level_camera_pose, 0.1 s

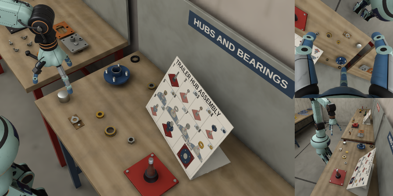R -330 883 891, 0 100 0, -63 0 78, 142, tips 0 -82 147, 71 41 147, -71 41 147. Base. Camera 1242, -1 75 67, 100 1 0
R418721473500600500437500578142t500500500i500500500m500500500 B500500500

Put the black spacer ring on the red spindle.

B508499498
